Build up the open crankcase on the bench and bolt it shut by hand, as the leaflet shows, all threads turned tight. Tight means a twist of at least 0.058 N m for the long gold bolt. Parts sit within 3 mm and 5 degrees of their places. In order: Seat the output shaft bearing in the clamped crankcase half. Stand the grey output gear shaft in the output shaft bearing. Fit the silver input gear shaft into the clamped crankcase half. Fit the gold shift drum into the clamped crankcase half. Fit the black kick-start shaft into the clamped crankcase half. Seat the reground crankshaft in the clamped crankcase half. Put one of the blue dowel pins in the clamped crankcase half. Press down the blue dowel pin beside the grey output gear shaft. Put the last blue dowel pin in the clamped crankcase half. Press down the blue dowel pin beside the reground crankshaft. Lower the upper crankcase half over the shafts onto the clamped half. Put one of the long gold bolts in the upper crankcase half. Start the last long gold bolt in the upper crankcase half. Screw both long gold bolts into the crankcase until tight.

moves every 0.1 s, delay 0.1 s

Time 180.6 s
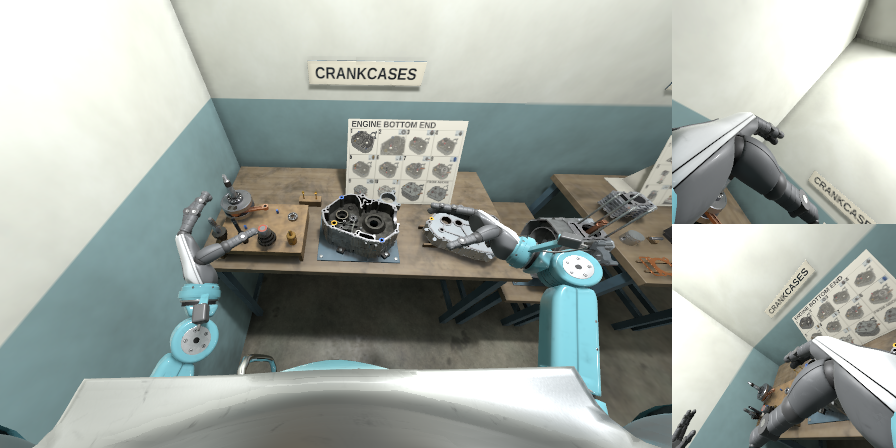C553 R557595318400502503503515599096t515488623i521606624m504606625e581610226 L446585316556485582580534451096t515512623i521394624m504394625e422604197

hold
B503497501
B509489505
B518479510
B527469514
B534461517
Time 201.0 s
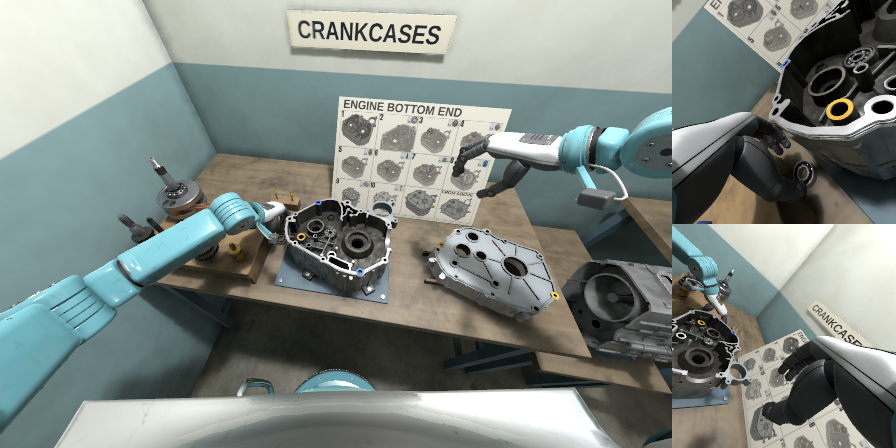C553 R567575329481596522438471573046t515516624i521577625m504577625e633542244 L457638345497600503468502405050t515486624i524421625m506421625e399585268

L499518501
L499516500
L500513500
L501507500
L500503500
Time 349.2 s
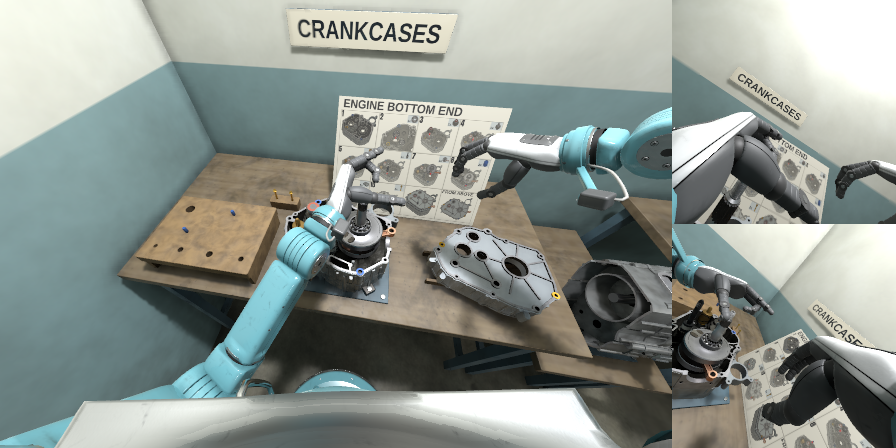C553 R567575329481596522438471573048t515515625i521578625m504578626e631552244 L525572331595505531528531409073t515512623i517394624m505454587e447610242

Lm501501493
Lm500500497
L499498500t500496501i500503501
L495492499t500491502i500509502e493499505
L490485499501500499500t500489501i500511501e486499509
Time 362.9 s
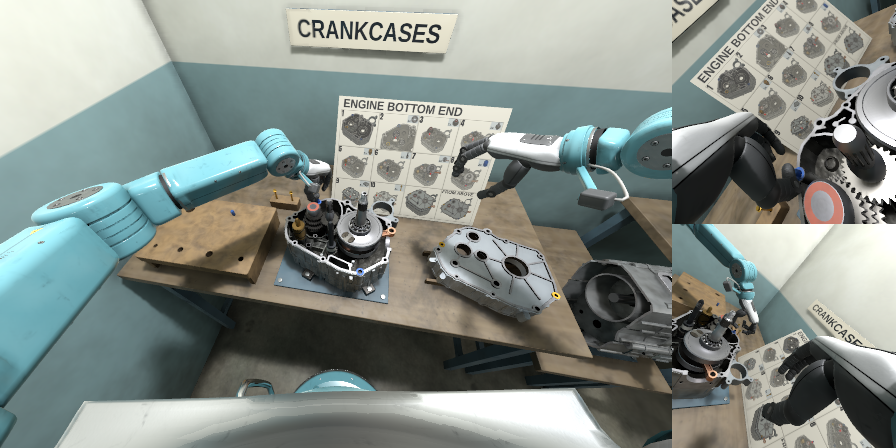C553 R567575329481596522438471573048t515515625i521578625m504578626e631552244 L488614359500600500447500415009t518470606i518436608m506456574e418562293

L500509501500500500500
L499509499
L498508498
L498508498
L498510498
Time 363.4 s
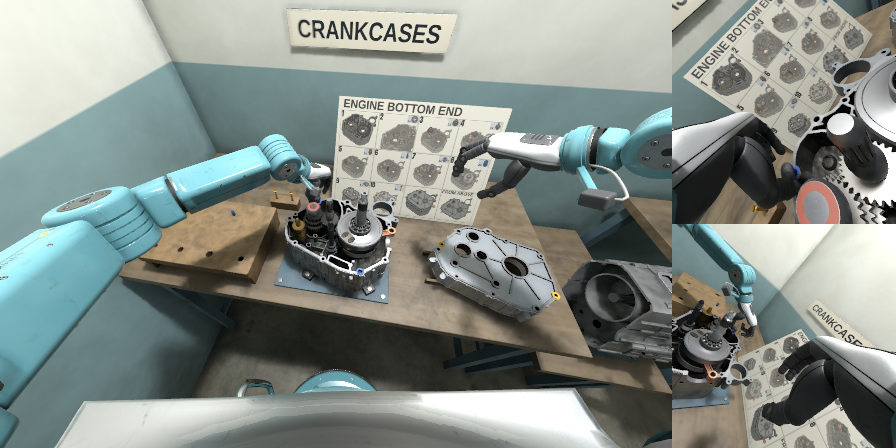C553 R567575329481596522438471573048t515515625i521578625m504578626e631552245 L489617360500600500448500415007t518468605i518436608m506456574e419563293

L498510498t500502503
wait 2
Lt500504505
Lt500505506
hold
Lt500506506
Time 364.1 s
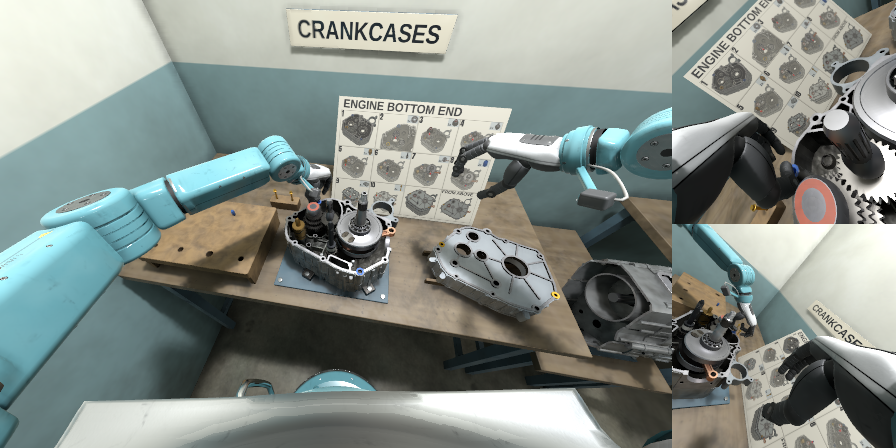C553 R567575329481596522438471573048t515515625i521578625m504578626e631552245 L488617359501600500448501415006t518467604i518436608m506456574e419564293

Lt500506506
Lt500507506
Lt500507506
L498511499t500508506
hold
hold
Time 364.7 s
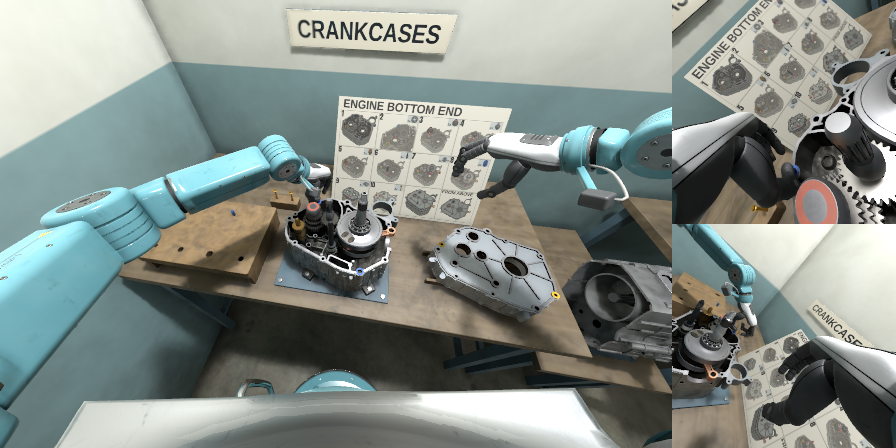C553 R567575329481596522438471573048t515515625i521578625m504578626e631552245 L488617360501600500448501415008t518468606i518436608m506456574e419563293

L499504500t500509505i500499500
L500497501
L499488502501500500500t500509504
L497480502503500499500
L490476502507500498500t500497498
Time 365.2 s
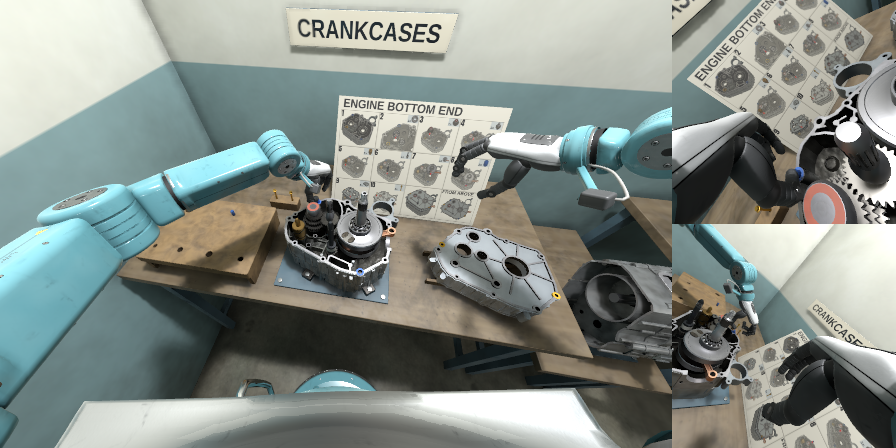C553 R567575329481596522438471573048t515515625i521578625m504578626e631552244 L488615359500600500448500415016t518476610i518435608m506456574e419562293

L483478501511500497500t500494496
L476482500514500496500t500494496
L472485499516500496500
L468488498517500496500t500498499e462504477
L465490497517500497500
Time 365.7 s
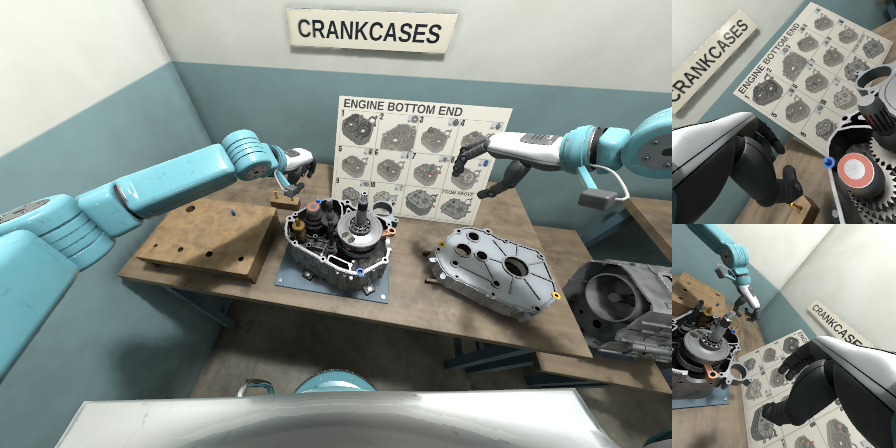C553 R567575329481596522438471573048t515515625i521578625m504578626e631552244 L477603361506597524448524418011t518472607i518435608m506456574e405562287

L459493497516499499500
L454496496515499501500
L450500495511499502500
L449504495507499504500
L450510494505498505500
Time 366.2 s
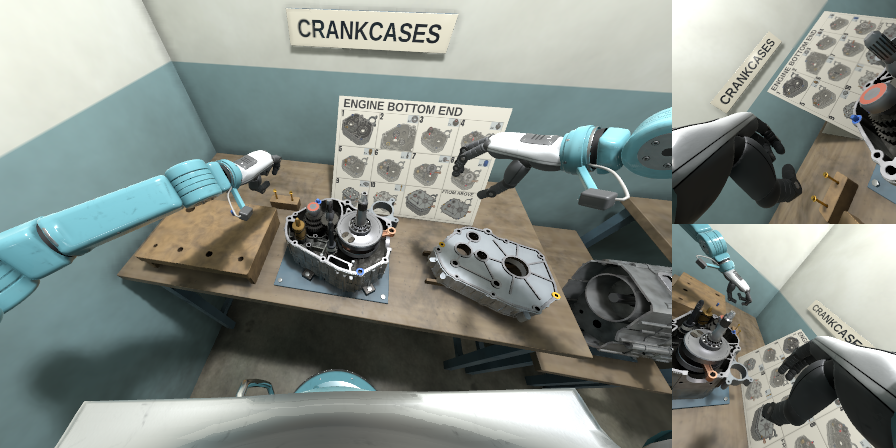C553 R567575329481596522438471573048t515515625i521578625m504578626e631552244 L457600360506588547449543425010t518470606i518435608m506456574e386564272

L451514493504498505500
L453519493499499505500e483488480
L457522495493499505500
L466522497487499503500
L474522498484500501500
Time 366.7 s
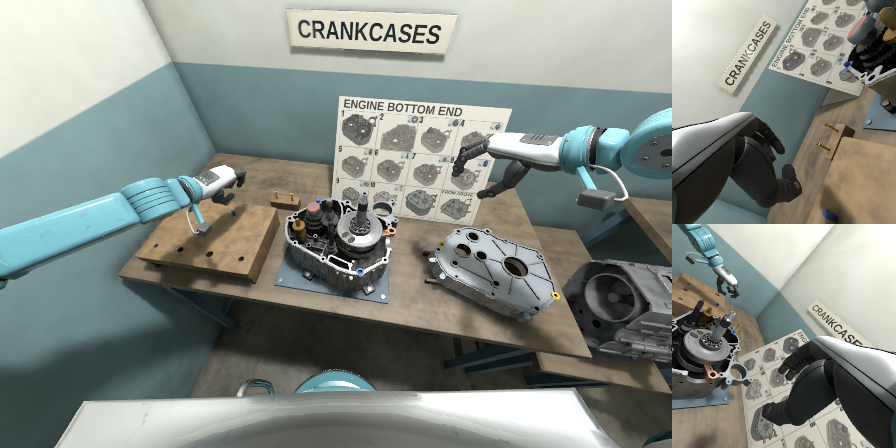C553 R567575329481596522438471573048t515515625i521578625m504578626e631552244 L429609357497589546447537424010t518470606i518435608m506456574e376559260

L482518500484500500500
L487514501485500499500
L493510501488500499500
L497508501493500499500
L499505500496500500500
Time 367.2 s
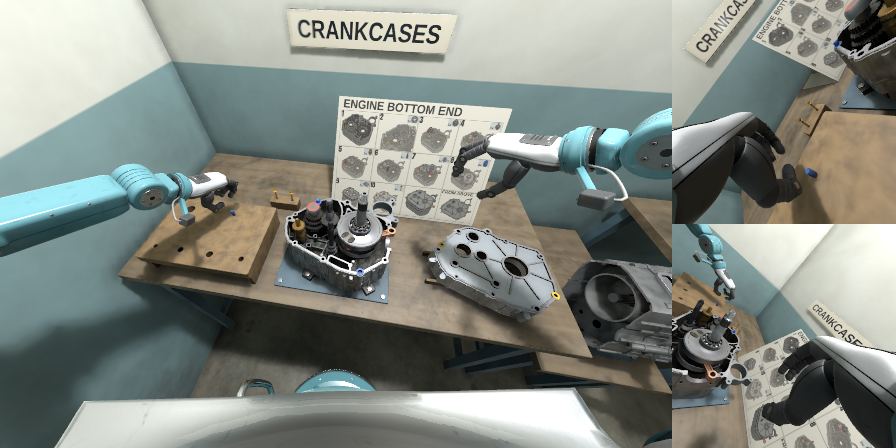C553 R567575329481596522438471573048t515515625i521578625m504578626e631552244 L421618356497597522447517417010t518471606i518435608m506456574e377551265

L500502500
hold
L500501500
hold
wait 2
L500502501497500499500
